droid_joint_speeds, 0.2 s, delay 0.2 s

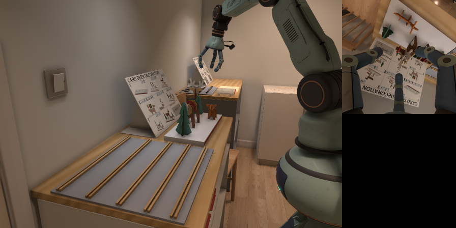R joints 52 25 74 15 69 -142, 394 -429 298, 19 -2 -98, 6 100 -1, 70, tips 0 -43 146, 37 22 147, -37 21 147. Torso joints 285. Base. Camera 205 824 422, 29 -91 -29, -95 -30 0

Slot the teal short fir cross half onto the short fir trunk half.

[0.00, -0.06, 0.18, 0.01, -0.11, -0.03, 0.51, 0.000, 0.000, 0.000, 0.000, 0.000, 0.000, 0.000, 0.000, 0.000, 0.000, 0.000, 0.000, 0.00]
